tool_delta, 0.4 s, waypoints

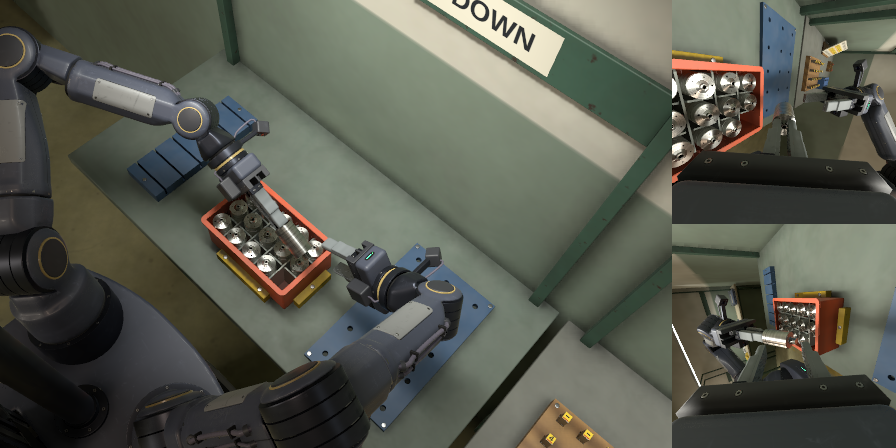R 26 939 462, -63 48 61, 35 88 -33, 50. L -77 949 539, 62 50 -60, 36 -87 -35, 8. Base. Camera 1138, 2 87 49, 100 -3 0

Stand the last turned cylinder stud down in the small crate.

R494526448447500500500 L481507524552500500492 B500500500
